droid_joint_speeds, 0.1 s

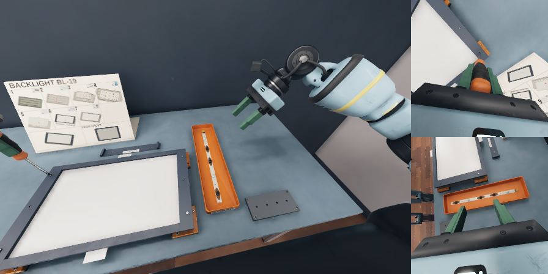R joints 105 53 -67 96 -65 78 133, 521 -190 215, 1 65 -76, 100 0 1, 62. L joints 143 62 -115 80 103 -92 142, 527 480 198, 1 -1 -100, 80 60 0, 29. Torso joints 428. Base. Head -10 45. Camera 183 -15 490, 70 -13 -70, -18 -98 0

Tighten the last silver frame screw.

[-0.07, 0.00, -0.03, -0.02, -0.01, -0.04, -0.04, 0.44, 0.03, -0.01, -0.18, 0.05, -0.02, 0.12, -2.17, 1.00, 0.021, 0.000, 0.000, 0.00, 0.00, 0.00]
